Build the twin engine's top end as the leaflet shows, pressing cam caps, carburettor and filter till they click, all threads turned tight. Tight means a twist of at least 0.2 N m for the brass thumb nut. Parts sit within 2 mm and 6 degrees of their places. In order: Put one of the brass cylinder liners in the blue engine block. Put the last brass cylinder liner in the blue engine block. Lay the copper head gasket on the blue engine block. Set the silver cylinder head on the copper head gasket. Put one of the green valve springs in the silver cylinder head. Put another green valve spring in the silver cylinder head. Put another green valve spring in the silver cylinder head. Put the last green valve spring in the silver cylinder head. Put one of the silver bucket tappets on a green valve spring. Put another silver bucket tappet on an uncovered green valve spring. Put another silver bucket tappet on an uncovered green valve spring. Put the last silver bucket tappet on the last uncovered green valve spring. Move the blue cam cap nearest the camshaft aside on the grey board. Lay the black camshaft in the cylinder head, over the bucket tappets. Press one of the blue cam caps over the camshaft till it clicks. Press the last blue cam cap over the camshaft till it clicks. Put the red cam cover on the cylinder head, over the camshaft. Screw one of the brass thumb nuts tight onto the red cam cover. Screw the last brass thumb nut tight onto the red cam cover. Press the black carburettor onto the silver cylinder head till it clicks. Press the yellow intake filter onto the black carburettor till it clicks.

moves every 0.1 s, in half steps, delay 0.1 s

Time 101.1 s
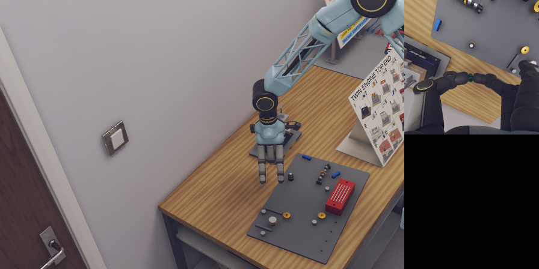C540 R518819592505600504477505403006t500482657i530607670m500512660r470614666e591666571

R511474560509562504500
R509474561507562505500
R509476561507564505500
R509480561507564505500
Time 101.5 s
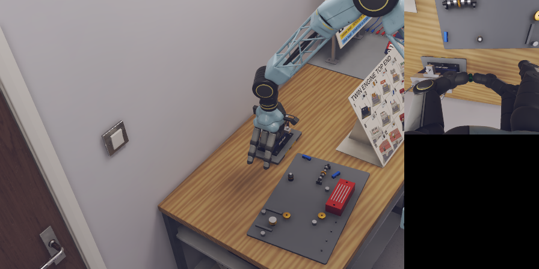C540 R520814604504600507437508423006t500482657i530607670m500512660r470614666e592663568

R508480564507564505500
R510482563508562507500
R510482563508562507500
R510486563508562507500
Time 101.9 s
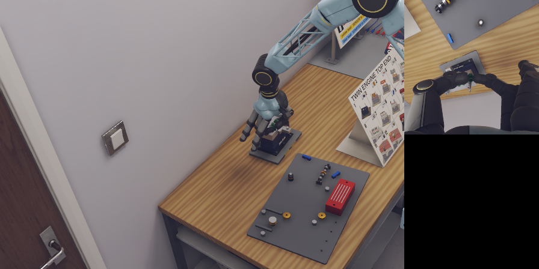C540 R522810617504599510409508459006t500482657i530607670m500512660r470614666e591662566

R509490566508564507500
R509494566508564509500
R511500565508564509500
R511506565508562509500
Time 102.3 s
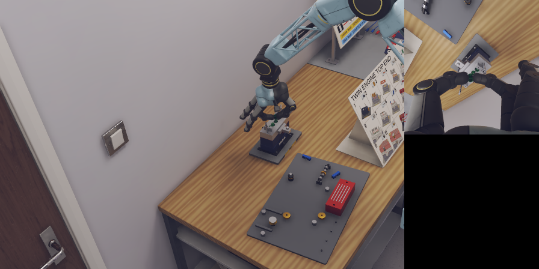C540 R524808630504599513400504503006t500482657i530607670m500512660r470614666e589664566

R509520561508562509500
R507530553508560509500
R507538537507550508500
R505536525506536506500
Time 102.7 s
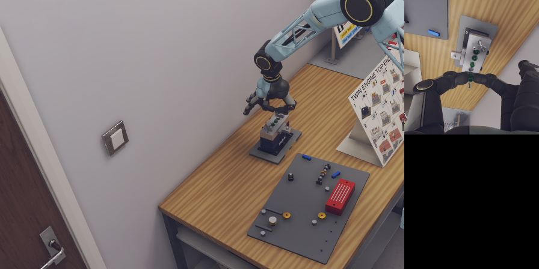C540 R525811642504599515411496545006t500482657i530607670m500512660r470614666e584668568

R502532512505518504500
R500524504504506503500
R502516499
R502508499500500500500t500502500
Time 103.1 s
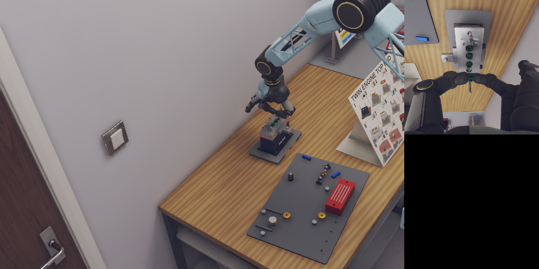C540 R526818646504598517420492559006t500482657i530607670m500512660r470614666e580672568

Ri500502499r500501499
hold
R500500500i500502498m500497498
hold
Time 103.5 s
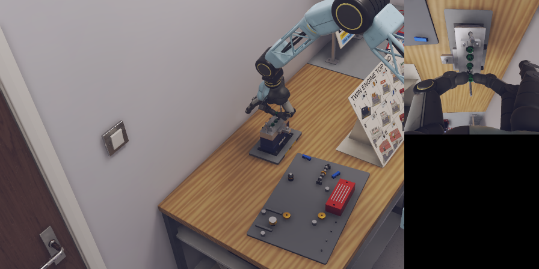C540 R526819646504598517420492560006t500482658i530608669m500512660r470613667e580673569

hold
R500500500
R500504500497500499500
R500508500
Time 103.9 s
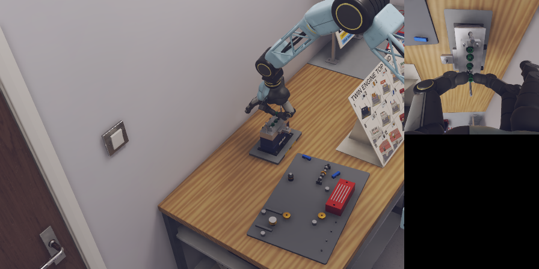C540 R526819646504598517420492559006t500482658i530609668m500512660r470612668e580673569

R500510500
R500508500
R500508500
R502508503
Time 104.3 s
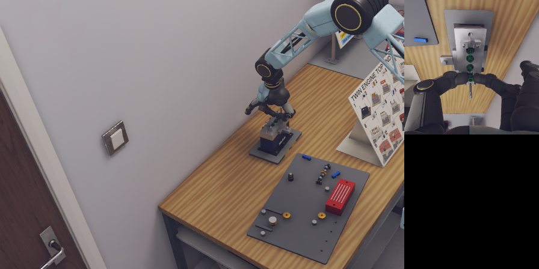C540 R526820645504599516420493560006t500482658i530609668m500512660r470612668e579674570

R502510503
R501508502
R500510500
R500506500
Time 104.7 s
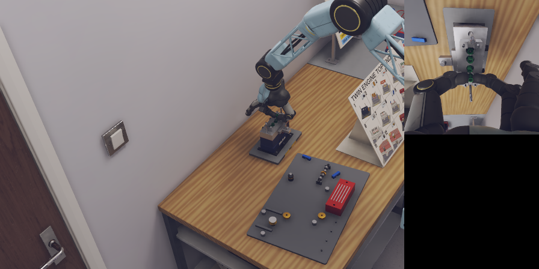C540 R526822646504599516420493560006t500482658i530609668m500512660r470612668e579675571

R500504500
hold
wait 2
R500498500t500501499i500501500m500499499r500502498
Rt500500499i500499500m500499500r500501500
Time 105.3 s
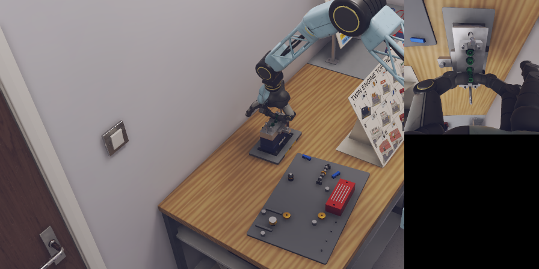C540 R526823646504599516420493560006t500482658i530609668m500512660r470612668e579676571

R500496500t500499500i500499500m500501500
R502494499r500502499
R502488499t500499500i500501500m500501499r500500501
R500480500t500498500m500501499
